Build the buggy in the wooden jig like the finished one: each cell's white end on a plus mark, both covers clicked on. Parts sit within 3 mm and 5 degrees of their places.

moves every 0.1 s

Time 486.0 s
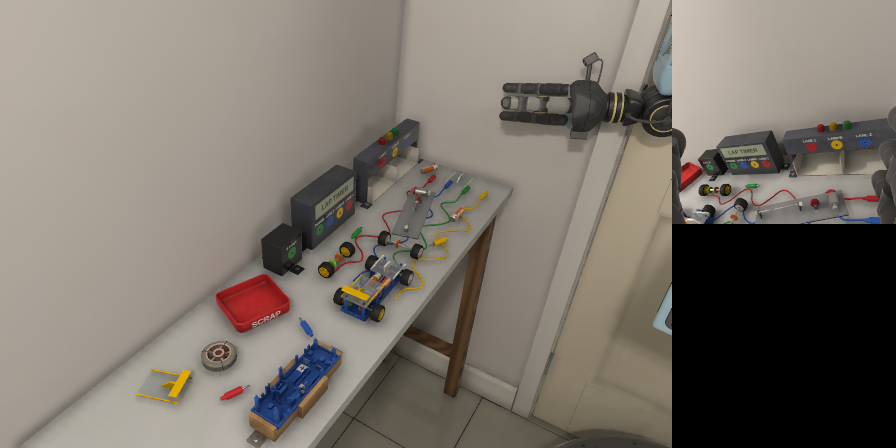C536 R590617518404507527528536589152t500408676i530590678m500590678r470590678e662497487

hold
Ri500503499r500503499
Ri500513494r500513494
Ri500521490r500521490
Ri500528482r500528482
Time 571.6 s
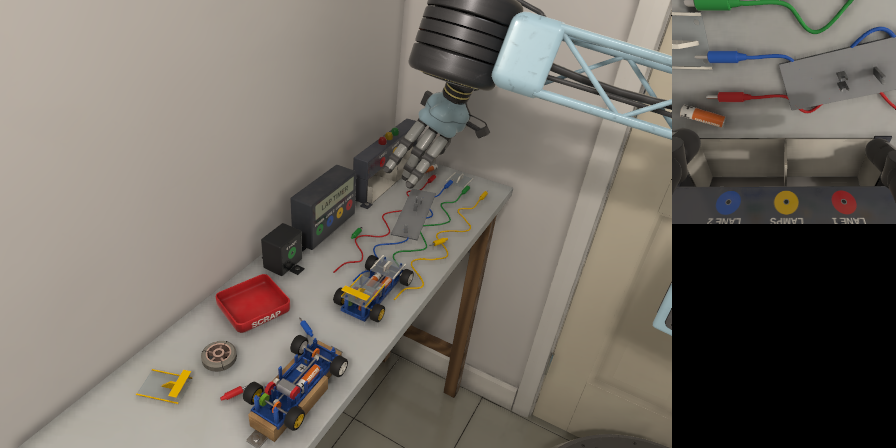C536 R553662541475596515441497419136t500420676i530624658m500578678r470625657e540556425

R505506515498497502500e493556509
R508509521498497502500e498558518
R510511522498497502500
R508511517498498501500e504535520
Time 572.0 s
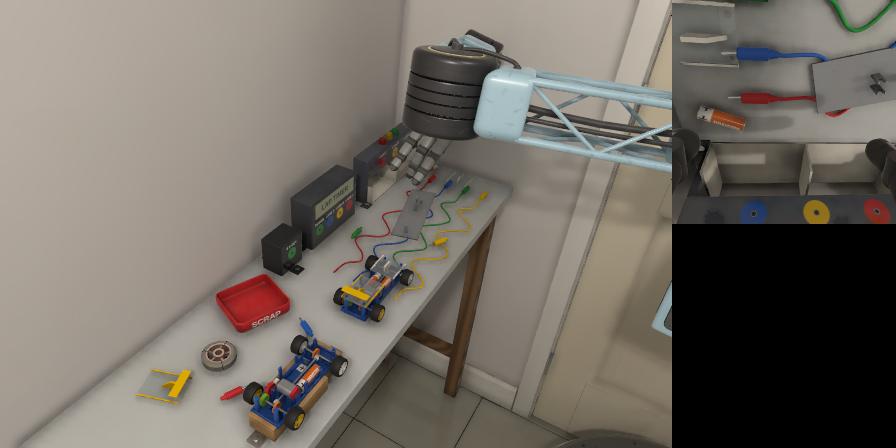C536 R556666549472595511445494417136t500420676i530624658m500578678r470625657e539577432

R505508511e503531511
R502508505e501519503
R501504502
hold
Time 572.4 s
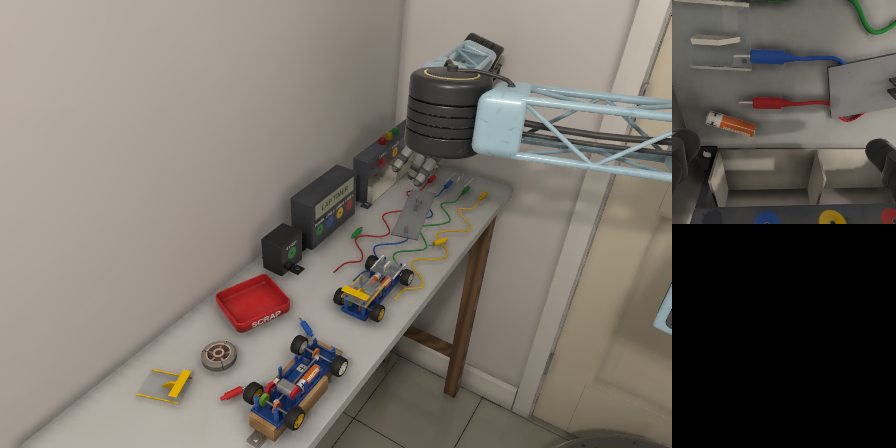C536 R557669551472596510445493417136t500420676i530624658m500578678r470625657e540586435

hold
hold
R502508504
R503516508e503512508
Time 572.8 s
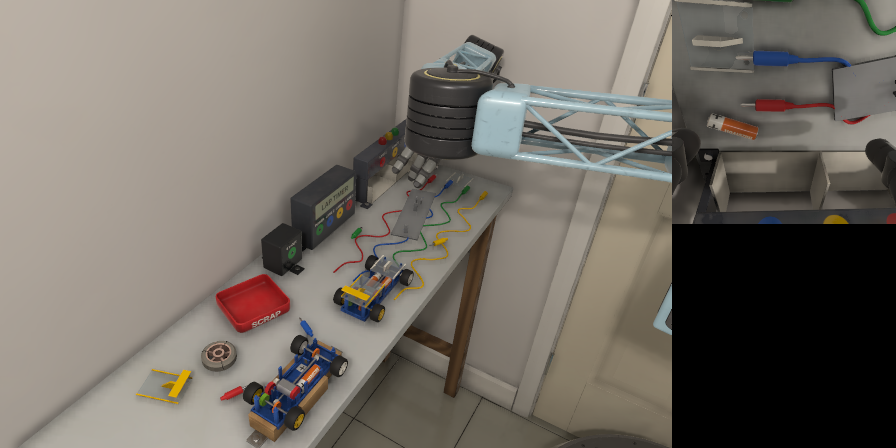C536 R557670551472596511445493417136t500420676i530624658m500578678r470625657e540586435

R502518507e503515507
R501513502e502512504
R500508500e501508501
R500507500e500508498
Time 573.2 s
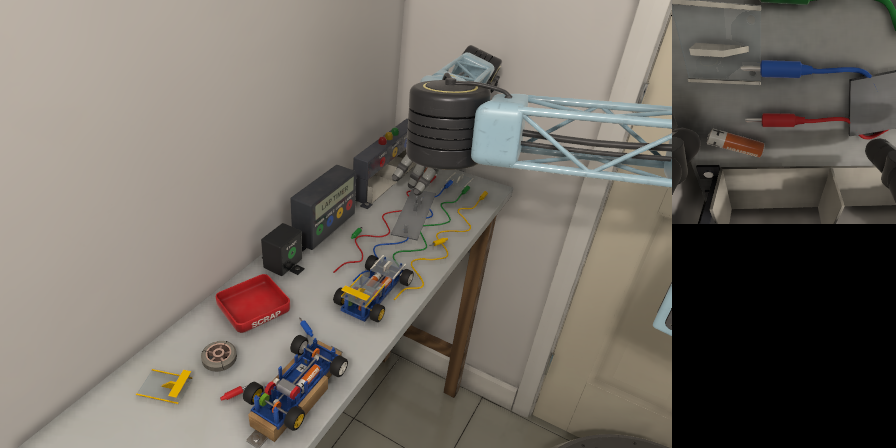C536 R558676553472596510445493417136t500420676i530624658m500578678r470625657e541592437

R498504499e500504499
R497501498
R495499498
R495500497
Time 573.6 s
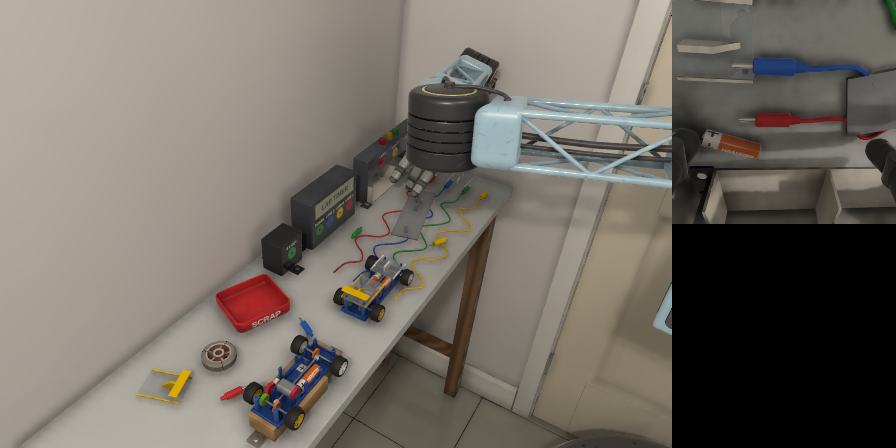C536 R556677552472596511445493417136t500420676i530624658m500578678r470625657e541593436

R494500497
R494500497
R493500497
R493500497
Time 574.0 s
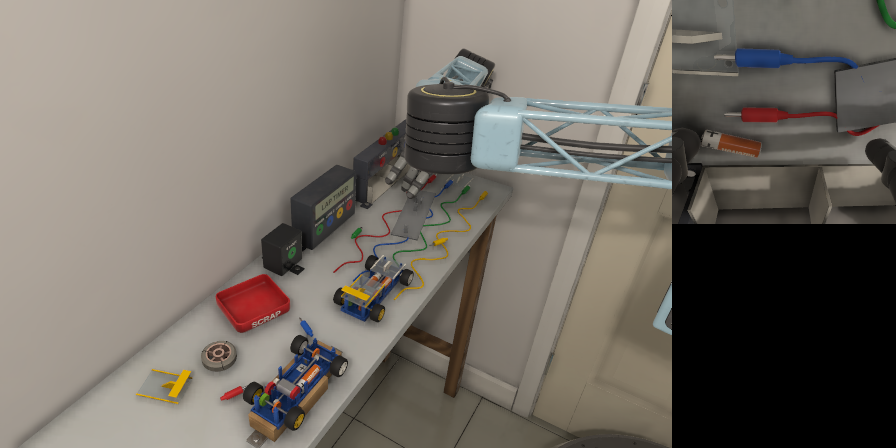C536 R554677551472596511445493417136t500420676i530624658m500578678r470625657e540592434

R494499497
R496499498
hold
hold
R500500500
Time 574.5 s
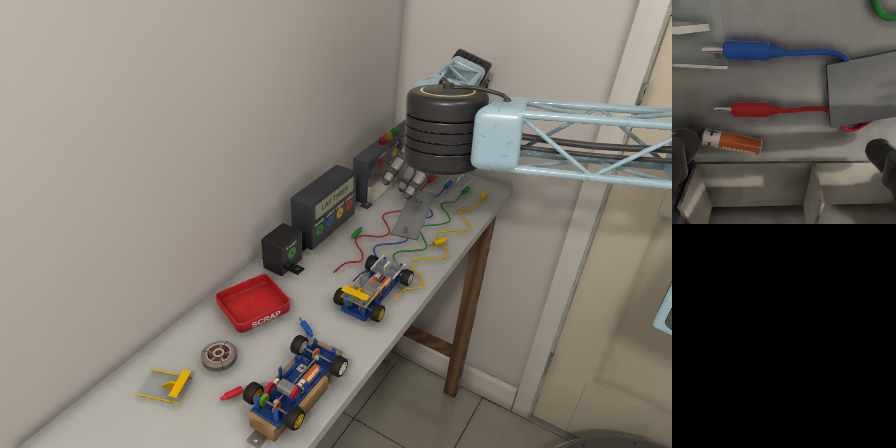C536 R552677550472596511445493417136t500420676i530624658m500578678r470625657e540592433

hold
Rt500502500m500499500
Rt500506500m500496500
Rt500509500m500492500
R499500501t500511500m500490500
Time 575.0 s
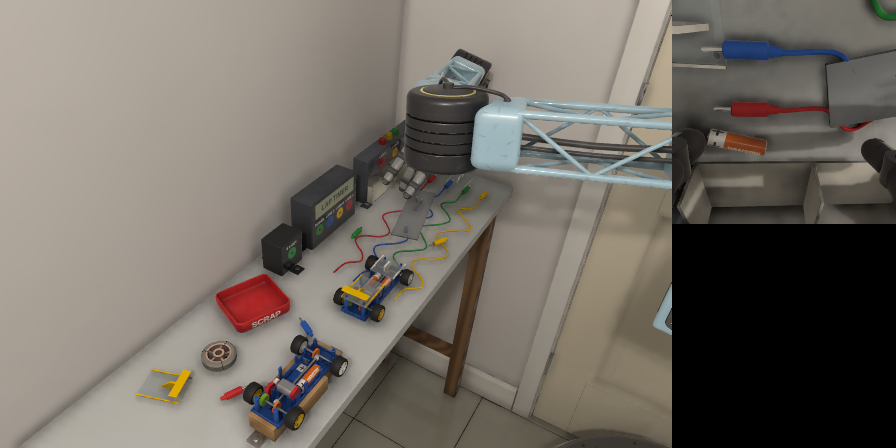C536 R552677550472596511445493417124t500426676i530624658m500573678r470625657e540592433

Rm500489500
R499501501t500506500m500489500
Rt500505500m500489500
R499500501t500506500m500489500
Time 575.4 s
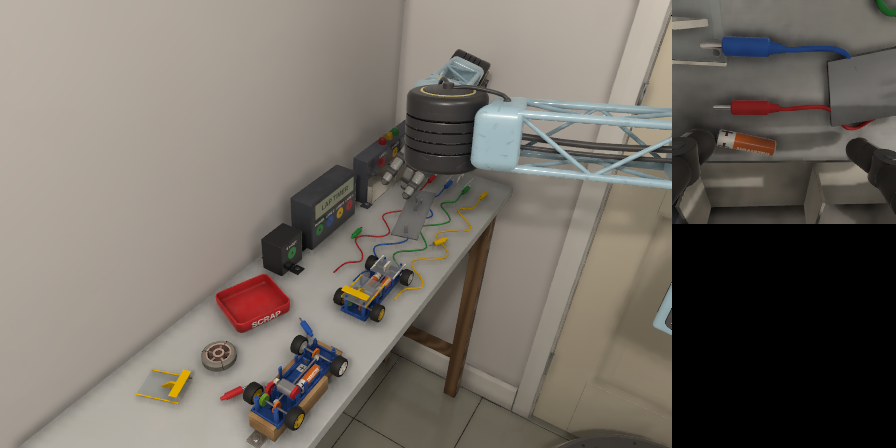C536 R552678551472596511445493417105t500433676i530624658m500560678r470625657e540592433

Rt500507500m500489500
Rt500508500m500495500
R500500500t500509500m500495500
R499501501t500509500
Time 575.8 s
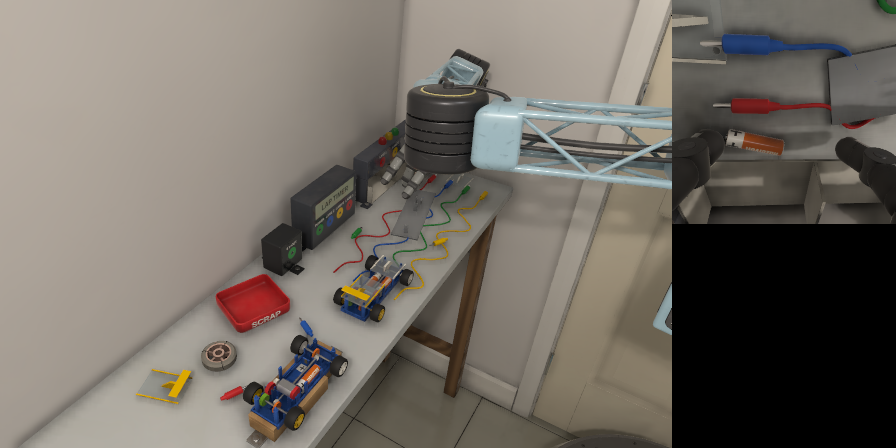C536 R551678551472596511445493417089t500441676i530624658m500552678r470625657e540592434

Rt500499500m500495500
Rt500510500i500498501m500479497r500495504
R499500500t500499500i500501499m500499500r500500499
Rt500503500m500504500r500501499
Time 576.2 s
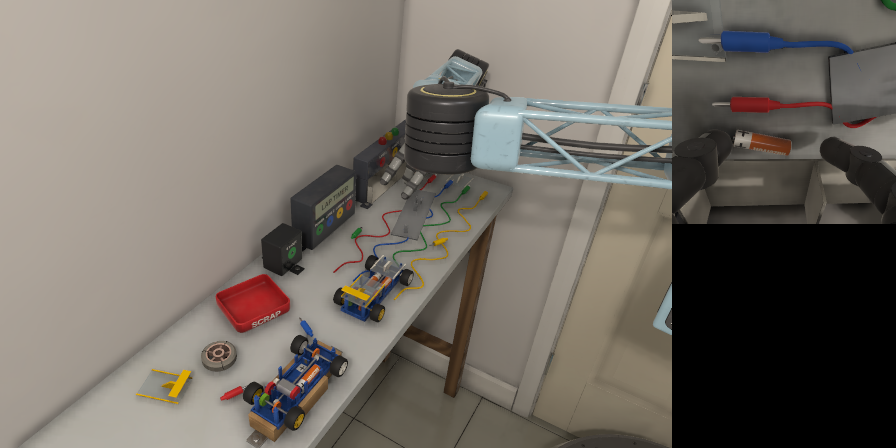C536 R551678551472596511445493417071t500446676i530620661m500540677r470622659e540592434

Rt500502500i500503497
R500500501i500504496
hold
Rt500502500
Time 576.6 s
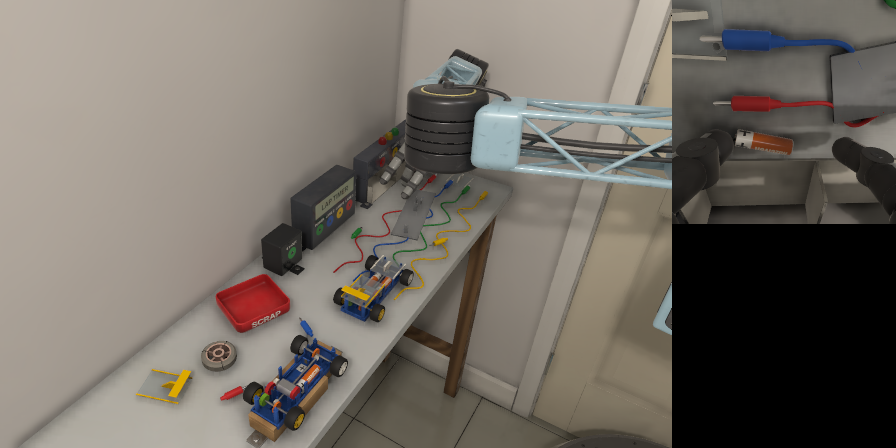C536 R551678551472596511445493417080t500447676i530621661m500550678r470625656e540592434

R499501500
hold
hold
R501500503499500500500t500502500i500504496m500498500e502503506
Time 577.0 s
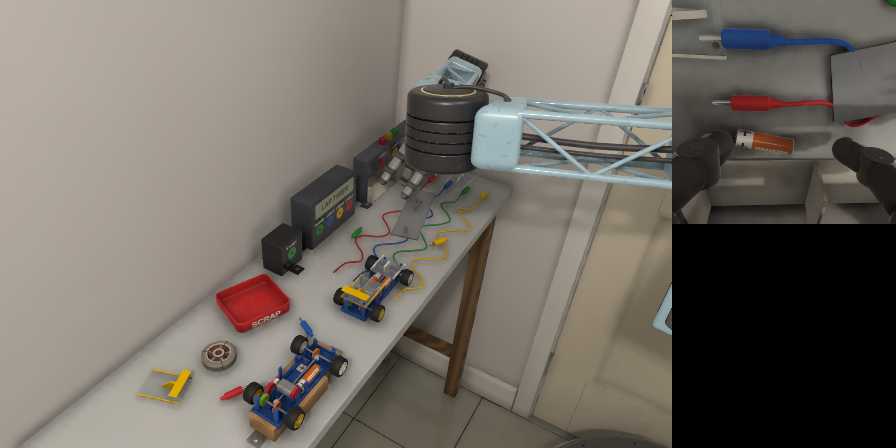C536 R551678551473596511445493417080t500447676i530621660m500550678r470625656e540592434

R502500506497500500500t500505499m500495498
R502501508496500500500t500508493m500491492
R501501507t500510488m500489487
R501501505498500501500t500507491m500495492
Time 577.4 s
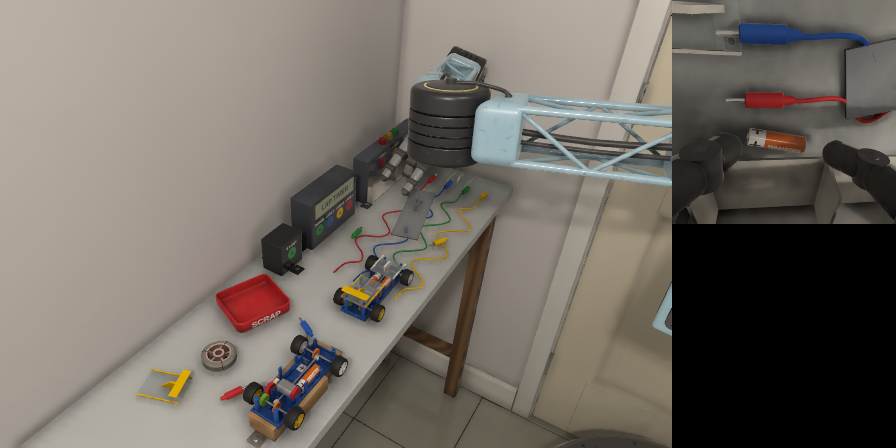C536 R551678554473596507445490417059t500457669i530620661m500539668r470625656e542592439

R501501503498500501500t500505492m500496493
R501502502t500503495m500499497
R500503501
R500504500t500500503i500504496m500496499r500499501
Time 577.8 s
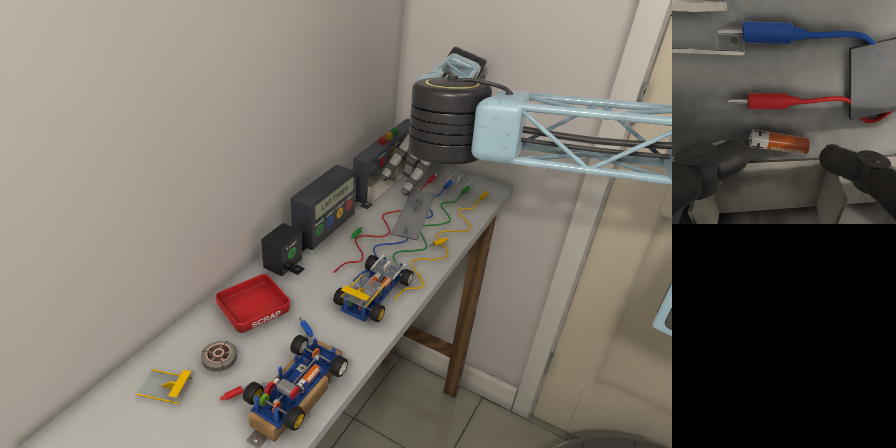C536 R551679555472596505445489418052t500462662i530620661m500537664r470625656e542592441

R501504500t500504503i500501499m500489496r500494505
R500504500t500499500i500505496m500501500r500500501
R500504500m500503501
Ri500505496
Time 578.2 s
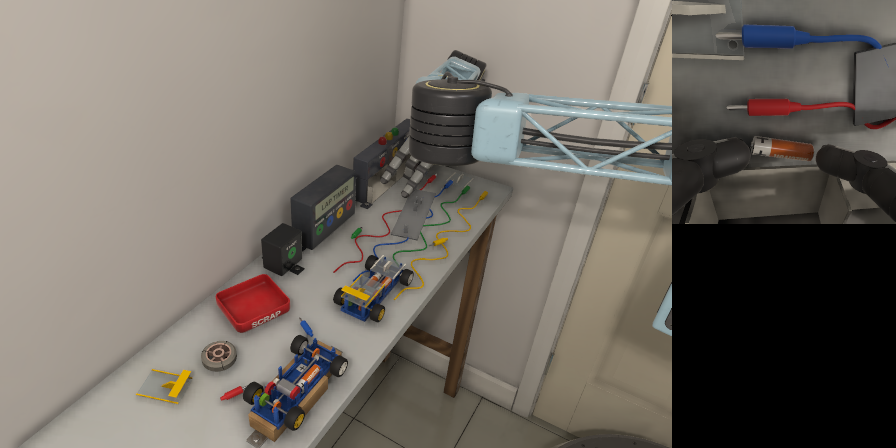C536 R551681555472596505445489417049t500462663i530621660m500534664r470623658e543593441

Ri500504496
Ri500502498
hold
Rt500502497m500499497
Rt500505496m500496496
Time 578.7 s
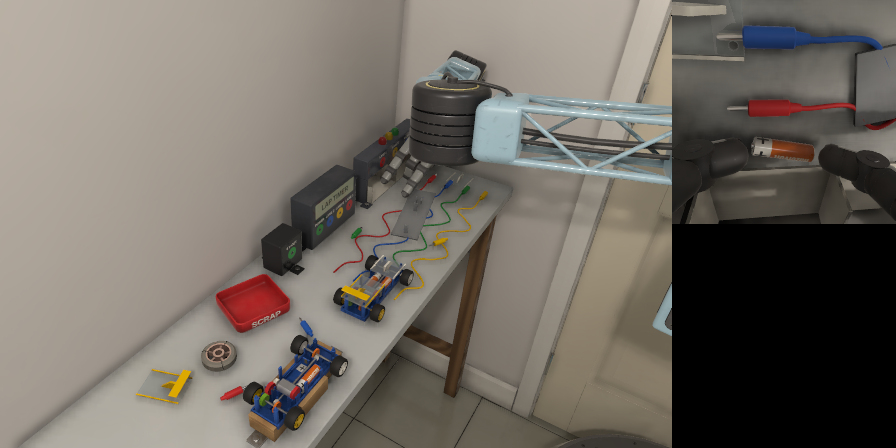C536 R552681555472596505445489418052t500461662i530624657m500536664r470624657e543593441

R500501500t500505496m500496496
Rm500496498
R500501500m500497499
Rm500496500
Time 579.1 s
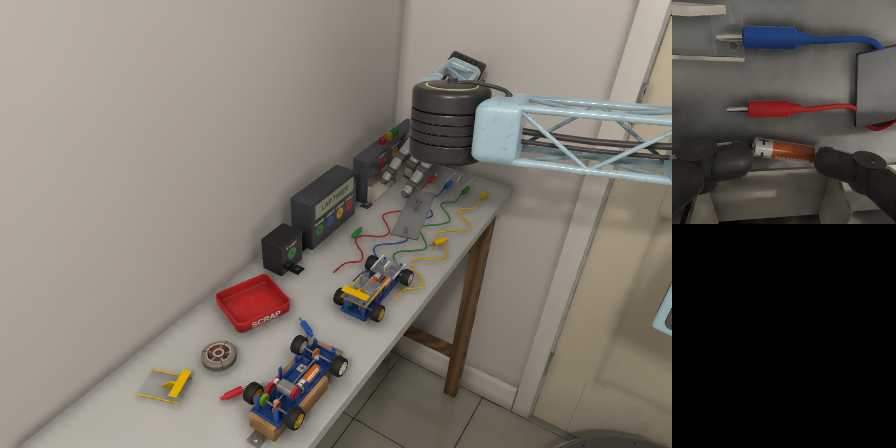C536 R552681555472596505445489418043t500466658i530624657m500532660r470624657e543593441

Rt500501501
Rt500503501m500499500
R500499500t500505499i500499501m500496498r500499501
R501496500t500508498i500493506m500492497r500494505e500500500
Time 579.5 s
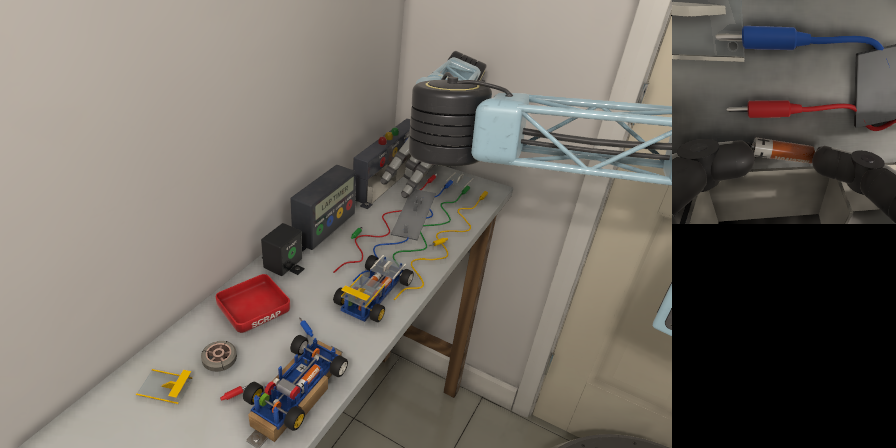C536 R552681555472596505445489418042t500467658i530624657m500531661r470624657e543593441

R502492499t500508497m500489495r500493506e499500497
R504489496t500506498i500492506m500492497r500492506
R505486495t500498501i500505496m500504502r500505496
R505484496500500499500
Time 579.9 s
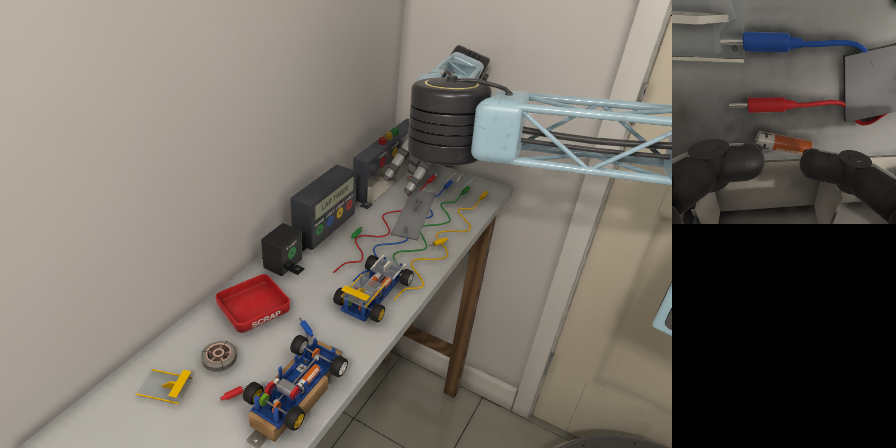C536 R553677554472596506445489418025t500474656i530617663m500522657r470617663e542591440

R503488497
hold
R500499500
R500500500
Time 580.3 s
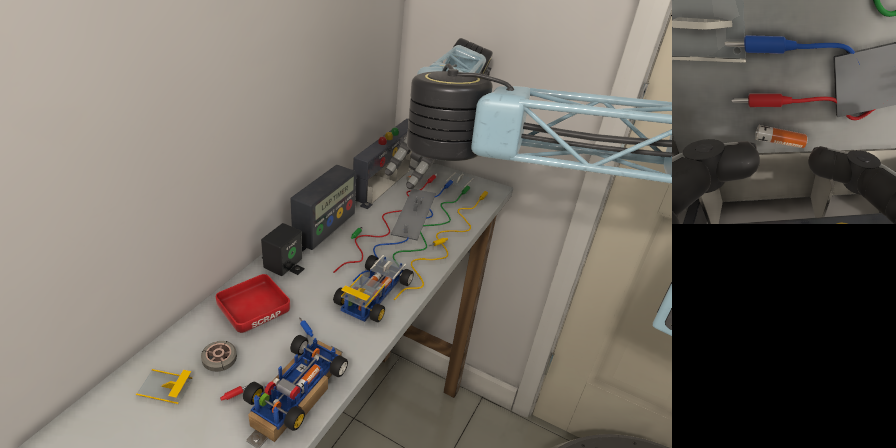C536 R554674553473596506445489417035t500470658i530624658m500528660r470625657e542589439

R500501500501501500500t500496500m500504500
R500502500t500492502m500507502
R500504500502502500500t500491504m500509505
R499506500503503500500t500493504m500507505
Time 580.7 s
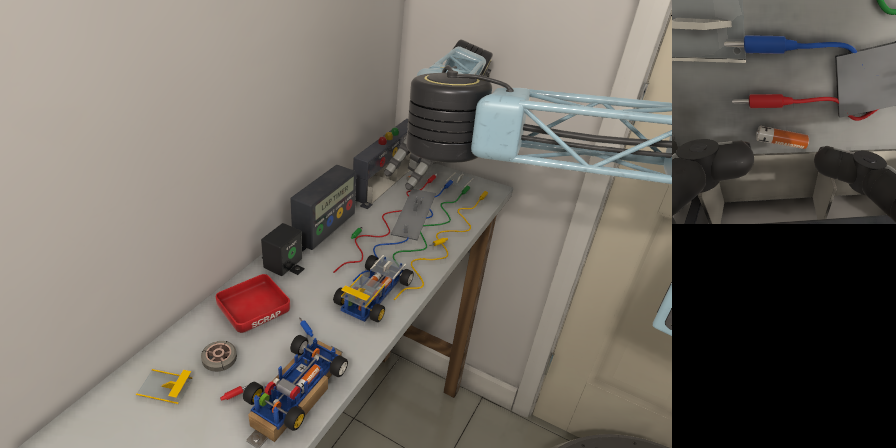C536 R554675553473596508443491418047t500464659i530624658m500534662r470625657e541590438

R498508499503503500500
R498508500503503499500
R498509501503503499500
R496509501503503500500
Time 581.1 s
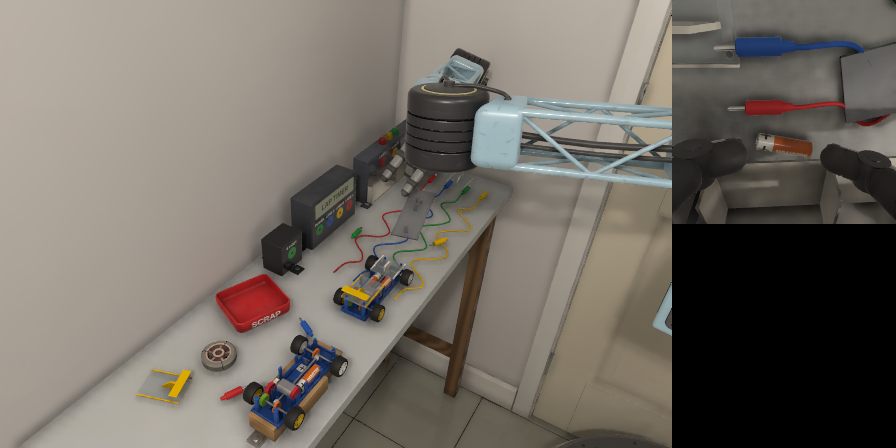C536 R553678553474596513439495421054t500461662i530624658m500538665r470625657e540592434

R495508502
R495506503e501508501
R495504503
R495503502
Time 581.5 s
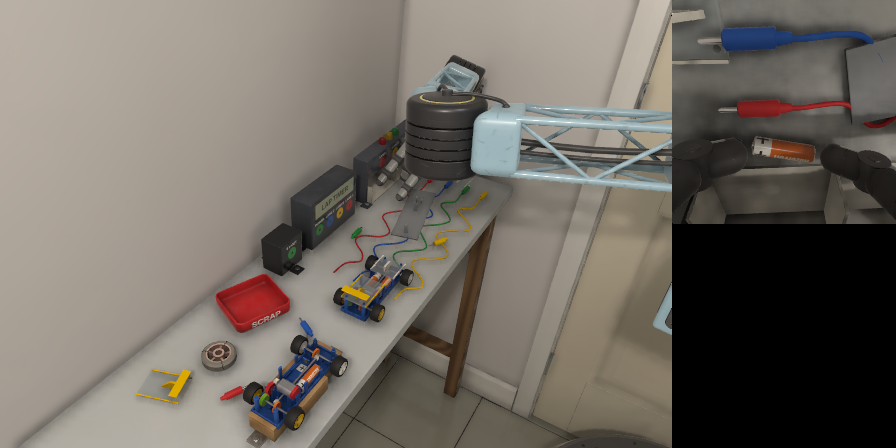C536 R550681554474596515438495422054t500461662i530624658m500538665r470625657e540595434

R497502501
hold
hold
R500501500t500501500m500499499
R500502500t500505496m500495495
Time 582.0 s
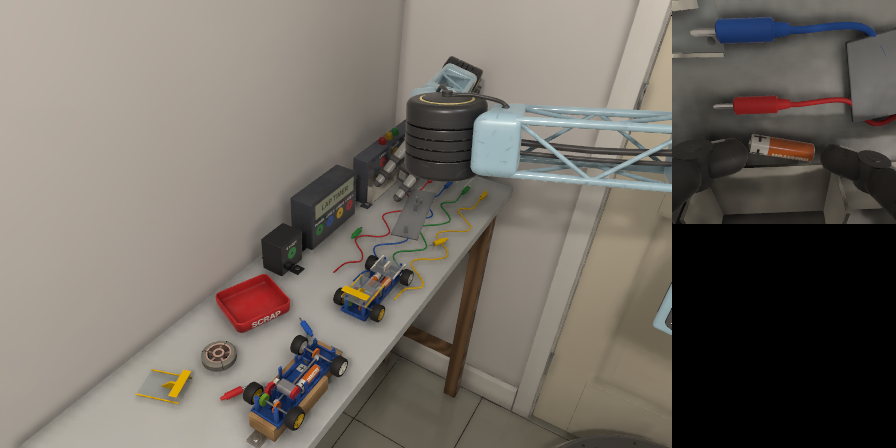C536 R550682555474595515438496422054t500461662i530624658m500538665r470625657e540595434

R500503500t500505496
R500504500m500496496
Rt500499501m500501500
Rt500499503i500499500m500497500r500498501
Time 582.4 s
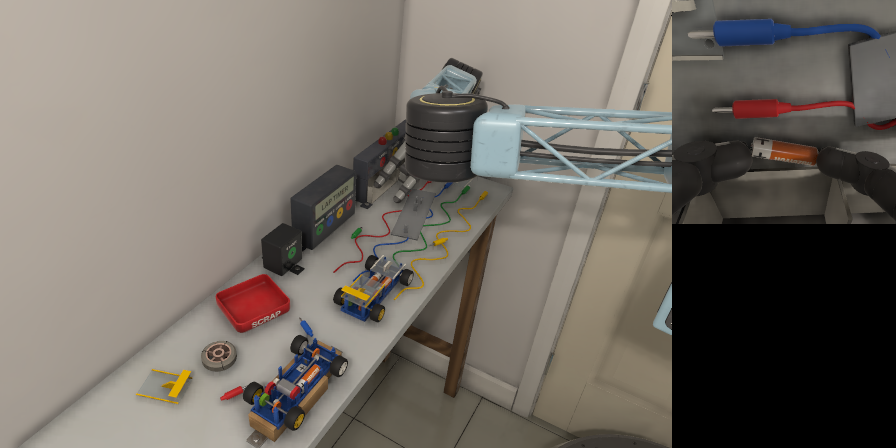C536 R550683555474595515438496422047t500465658i530624658m500534661r470625657e540595434

Rt500502502i500495504m500492499r500495505
R500499500t500504501i500492507m500490498r500493506
R501496499i500492506r500492506
R503493498t500507495i500493505m500490496r500492506
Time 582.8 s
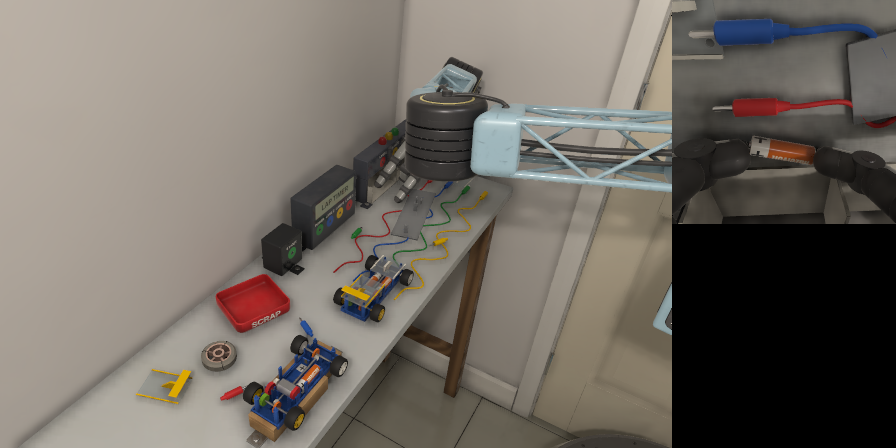C536 R550682554474595515438495422045t500463661i530616665m500532661r470618662e540595434

R505490497t500508495i500493505r500492506
R506488496i500493505r500492505
R507485495i500493505r500492505e498494495
R507483494i500496503r500492505e498494495
